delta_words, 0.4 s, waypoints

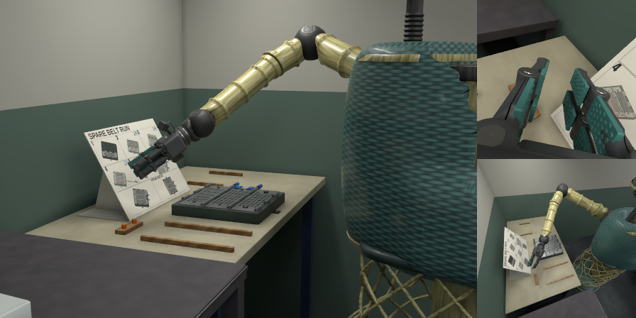R -292 328 1621, -77 52 -37, -42 1 91, 30. Base. Camera 1348, 0 18 98, 100 0 0

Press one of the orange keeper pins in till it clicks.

R left 24 down 47 near 18 tipaway 1 cw 16 tipright 9 B500500500
